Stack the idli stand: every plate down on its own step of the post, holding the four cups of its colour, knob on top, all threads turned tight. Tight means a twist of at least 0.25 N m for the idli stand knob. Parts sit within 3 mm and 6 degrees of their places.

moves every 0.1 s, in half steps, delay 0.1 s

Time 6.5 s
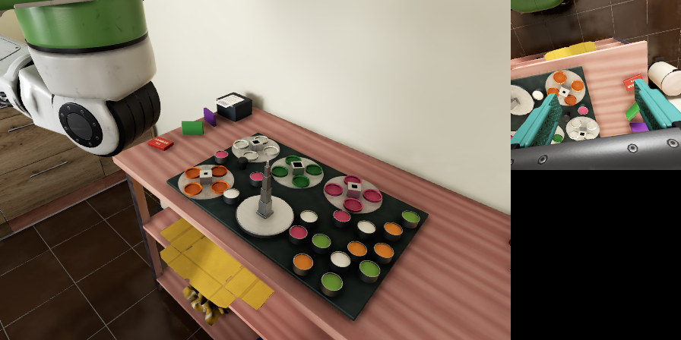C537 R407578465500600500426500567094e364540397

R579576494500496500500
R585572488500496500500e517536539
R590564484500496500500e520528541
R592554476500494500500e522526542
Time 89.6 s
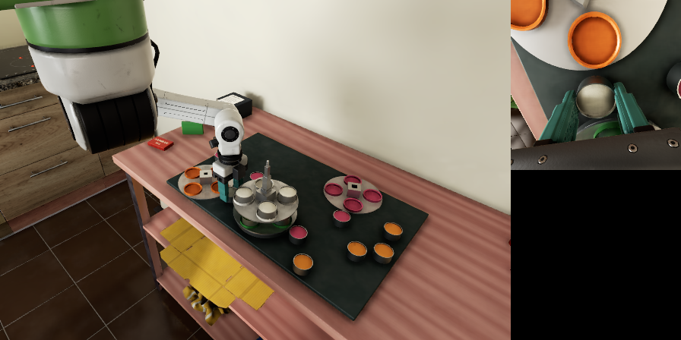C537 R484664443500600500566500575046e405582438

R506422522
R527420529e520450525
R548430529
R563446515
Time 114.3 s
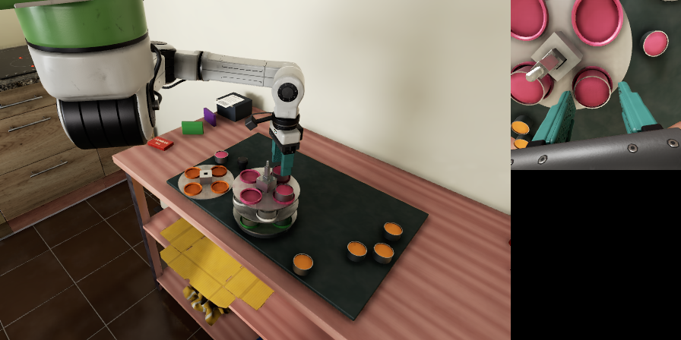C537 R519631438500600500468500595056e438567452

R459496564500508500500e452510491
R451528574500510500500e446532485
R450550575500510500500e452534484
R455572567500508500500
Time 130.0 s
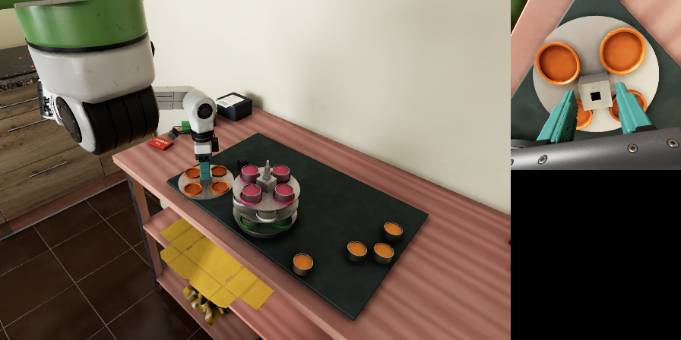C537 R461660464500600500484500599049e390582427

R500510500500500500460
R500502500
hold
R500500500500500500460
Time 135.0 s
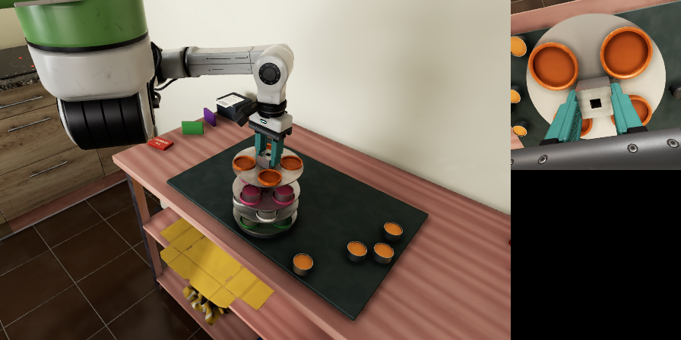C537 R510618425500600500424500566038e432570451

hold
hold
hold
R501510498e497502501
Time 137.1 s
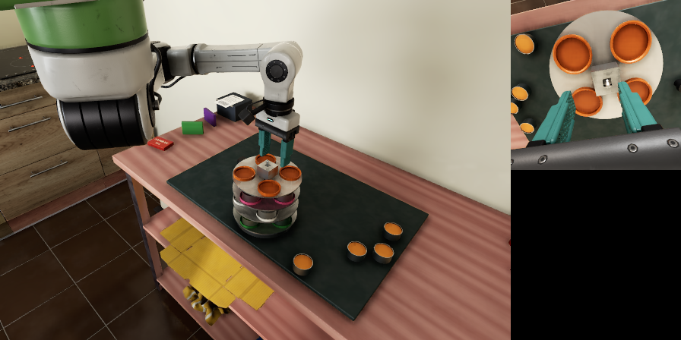C537 R515616422500600500426500567056e439568452

R586532454500506500500
R585542452500506500500
R582548452501506498500
R580552456501506498500e589522477
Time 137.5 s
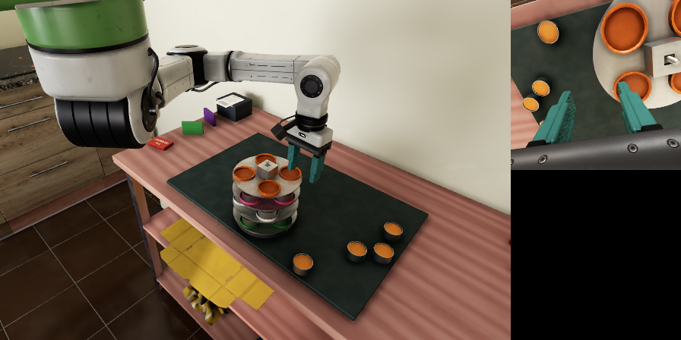C537 R533621412500600500429500570056e461570452

R579554458500506500500e587520473
R579556458500506500500e582524469
R577560458501506498500
R570566462501506498500
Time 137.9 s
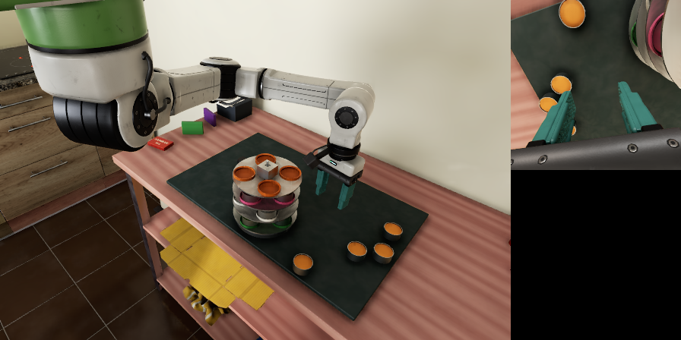C537 R550633403499600500432500573056e480575446

R564572465
R555578472500504500500
R543578476501506498500e539532464
R527564485501506498500
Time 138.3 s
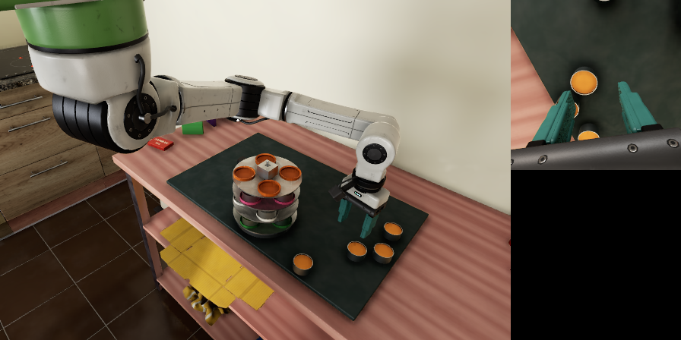C537 R564648395499600500435499576056e494583437

R512540495
R503520499
hold
hold
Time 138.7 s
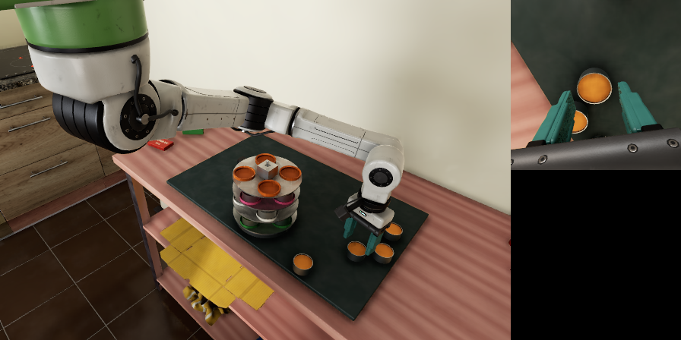C537 R568658393499600501437499577056e497587433

hold
R500512500498502499500
R501528498
R498534499
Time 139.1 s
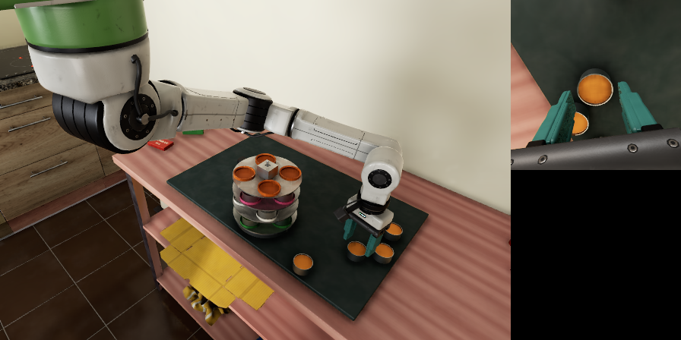C537 R568660393500600500437500578056e497588433

R498528499500500500486
R500518500
hold
R498502499
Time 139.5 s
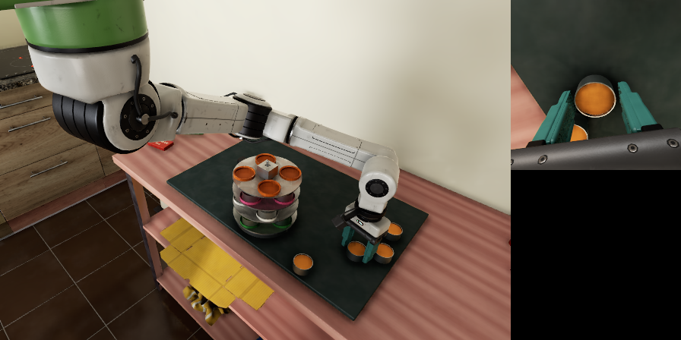C537 R568665393500600500437500578056e496591431

hold
hold
hold
hold
R500500500500500500494
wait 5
R500502500
hold
hold
R504486498
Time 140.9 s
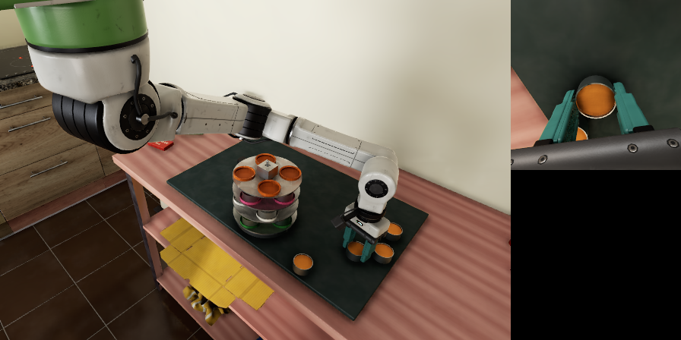C537 R568666393500600500437500578046e496592431

R505468496e509478505
R494440494e503466515
R477420496e487462527
R452414503e469464535
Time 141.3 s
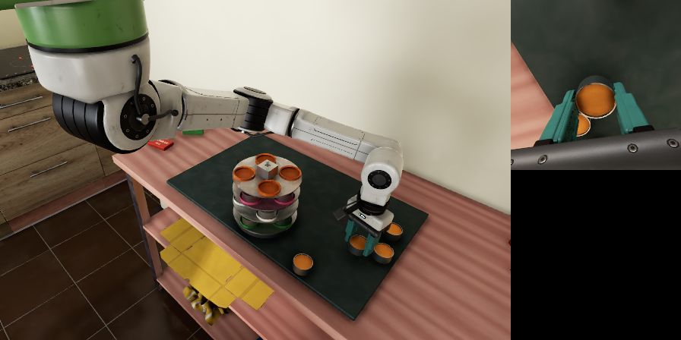C537 R567657392500600500437500578046e497588433

R432420507e451464541
R419426509
R415432512
R413436515
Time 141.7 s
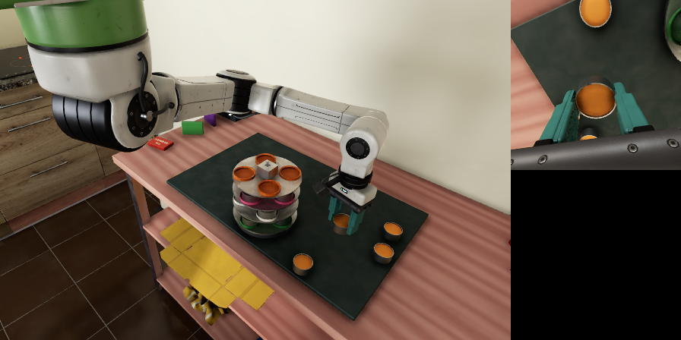C537 R553640394501600500437500578046e487580441

R411440519
R408444524e422466532
R409446531
R409450538
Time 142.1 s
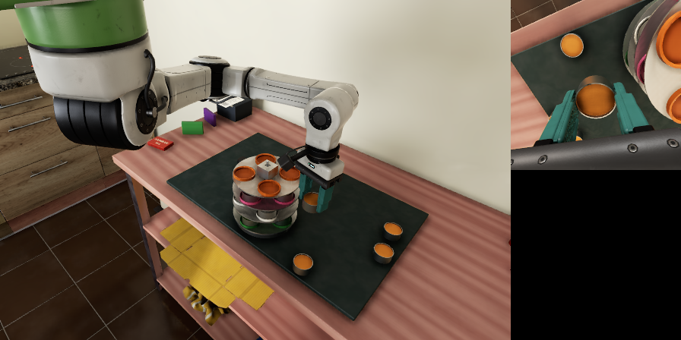C537 R534627398501600500437500578046e471574449

R411454544
R413458552
R415464557e383472503
R414472562
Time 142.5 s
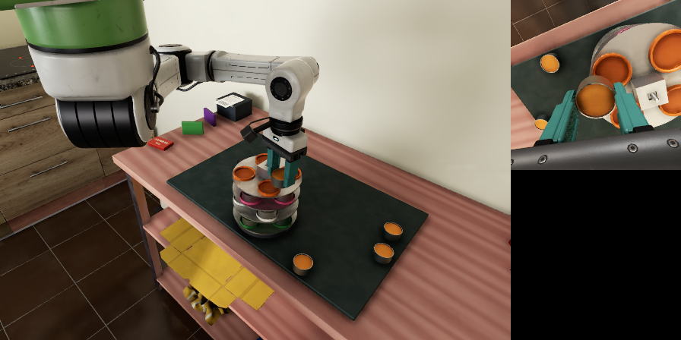C537 R515618408500600500437500578046e449569453

R418480564
R426502557
R439522546502498501500
R463532529
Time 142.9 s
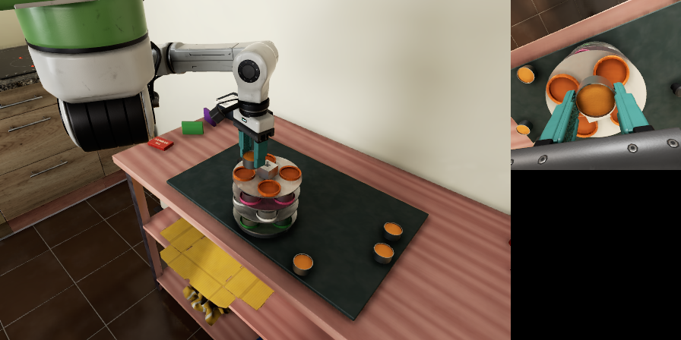C537 R500615419500600500437501578046e423567450

R485530514
R496520502
hold
hold
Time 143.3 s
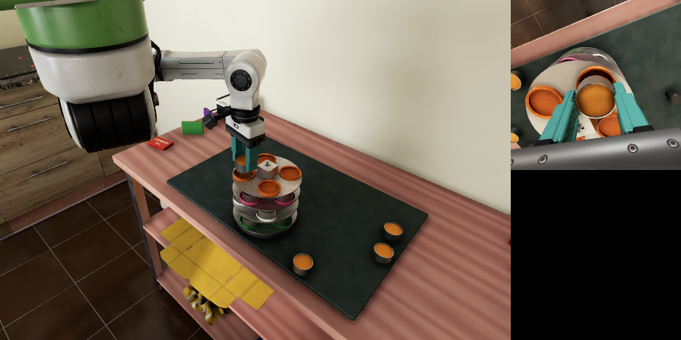C537 R495622423500600500437500577046e416570446

hold
R500510500e500496500
R499520502498500499500e496506495
R499522502
R500518500
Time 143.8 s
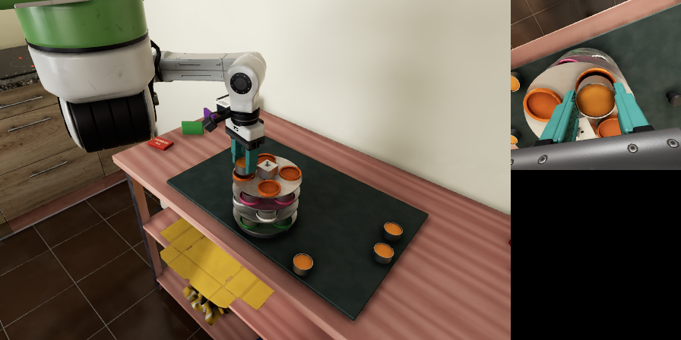C537 R495624424500600500437500577046e415571446

R501512498
R500506500500500500510
R500502500
hold
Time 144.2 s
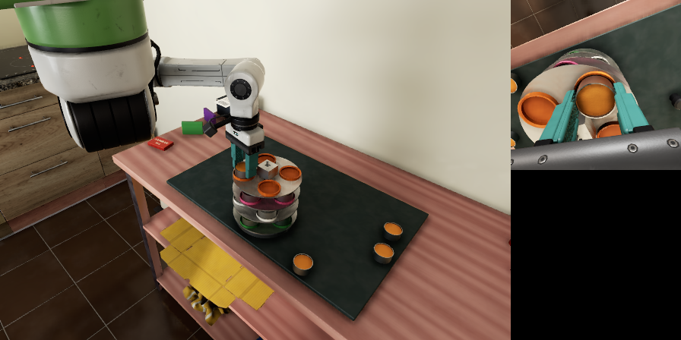C537 R495627424500600500437501577046e415573445

hold
hold
hold
hold
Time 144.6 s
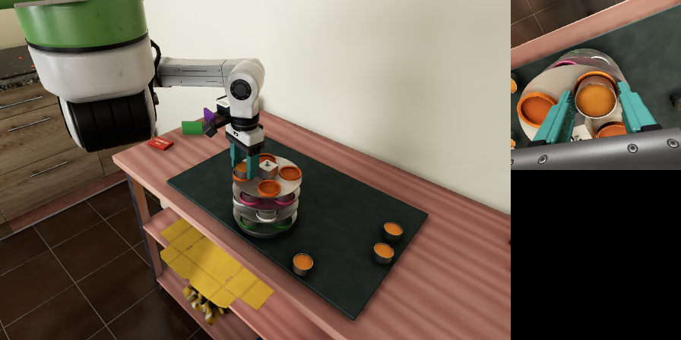C537 R495627424500600500437501577056e415573445

hold
R497484498
R496470495
R506460481
R523460460499498502500
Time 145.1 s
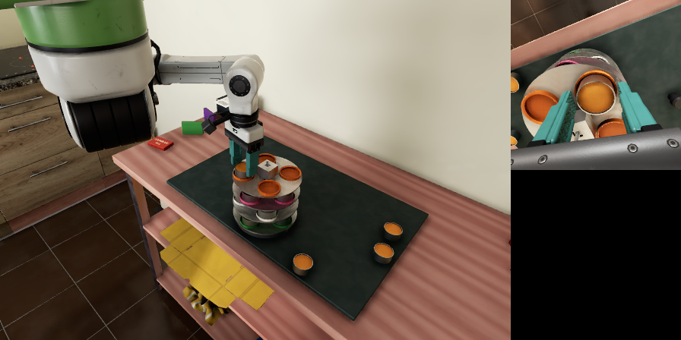C537 R494624423500600500437501577056e415571446

R546476439500496500500
R566494425500494500500e617498529
R576508419500492500500
R578516420500492500500
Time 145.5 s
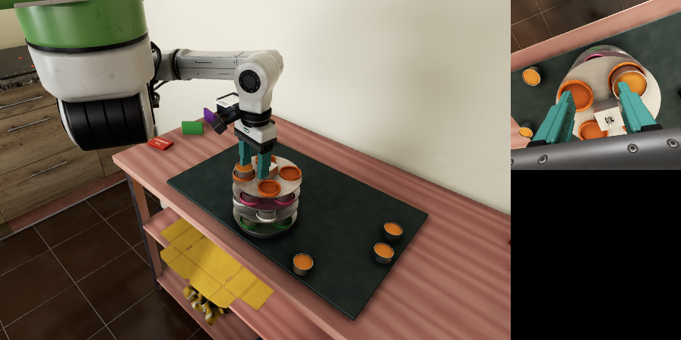C537 R503619411500600500435500576056e431569451

R577526422500494500500
R575538425500494500500
R567552430500494500500
R559566437500494500500e589540472
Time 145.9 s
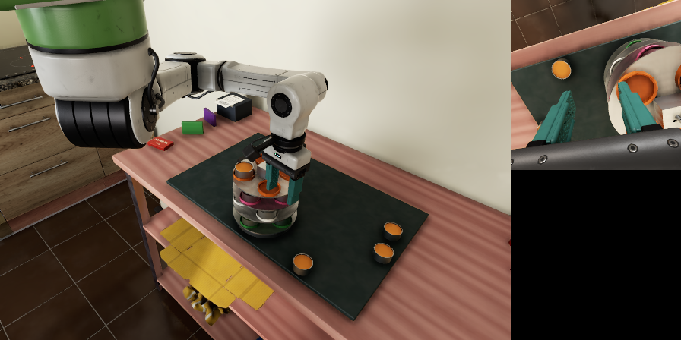C537 R518623397500600500431500573056e460574451

R550582448501494498500e565546470
R539594460501494498500e543554469
R526600474498494499500e520556472
R516596484498494499500
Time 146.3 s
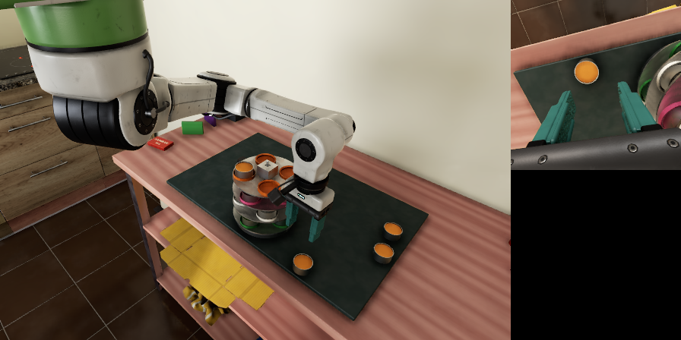C537 R531641383499600501427499569056e476585444

R507574492501494498500
R502546497501496498500
R500522500
hold
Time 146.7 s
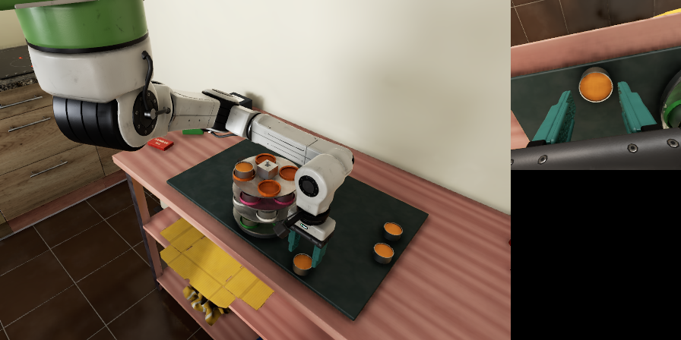C537 R533657381500600500425500566056e476594441

hold
R500498500
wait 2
R500512500
R500526500
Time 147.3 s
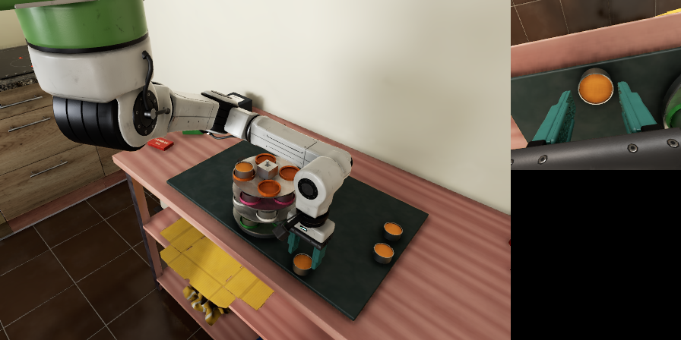C537 R533658381500600500425500566056e475594440

R498532499
R498530499500500500486
R498518499
R500508500
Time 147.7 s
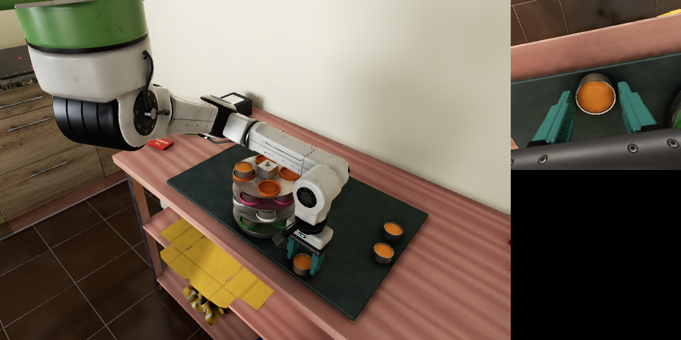C537 R533665381500600500425500566056e474597439

Re503494502
hold
hold
hold
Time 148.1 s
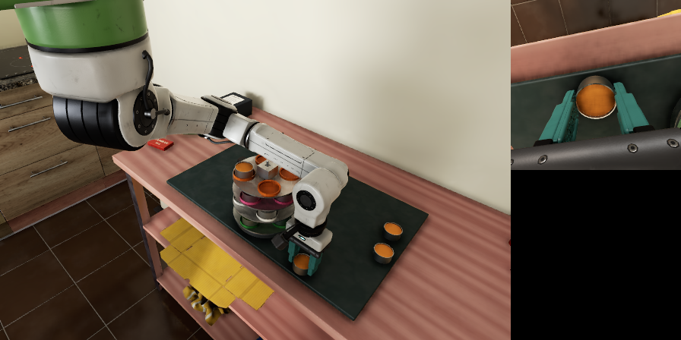C537 R533666381500600500425500566046e475597439

R500500500500500500494
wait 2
R500482500
R500462500
R499432502
R494406506e505456519
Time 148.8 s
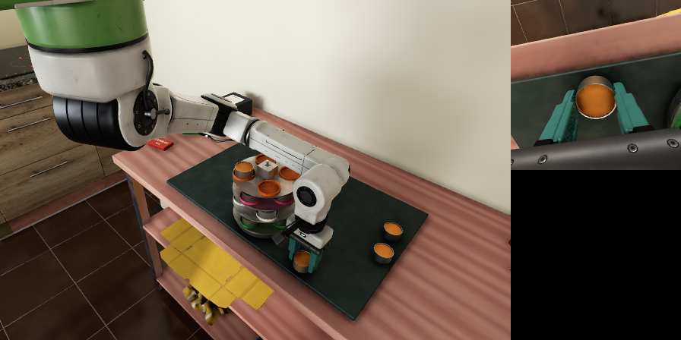C537 R533662381500600500425500566046e475595440

R488392514e500444525
R481392521e489442528
R473398535e472444530
R463406548e450446531
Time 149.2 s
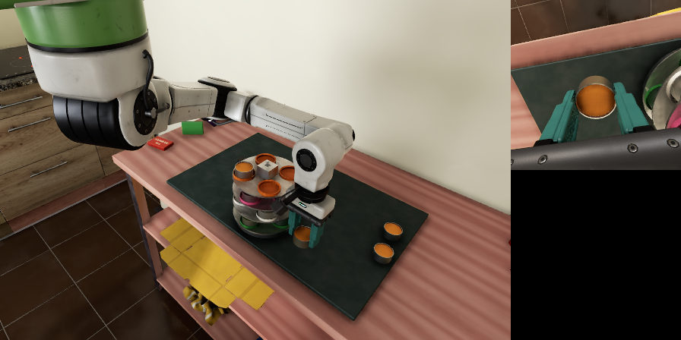C537 R531643383500600500425500566046e474585445

R454418561e428450530
R446434571e409456527
R440456577e395468519
R440476577e388480510
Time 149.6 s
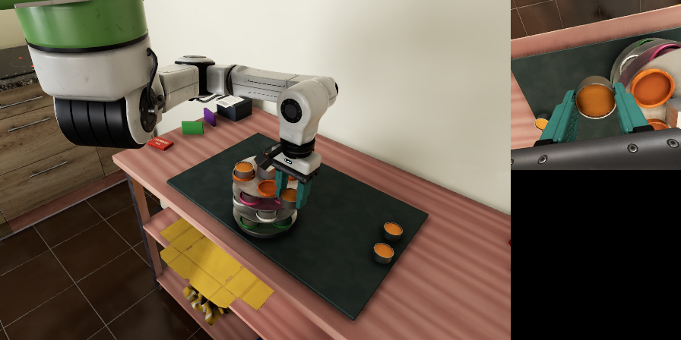C537 R521623397500600500425500566046e460574451

R455496559e414492502
R470510536
R487510515
hold
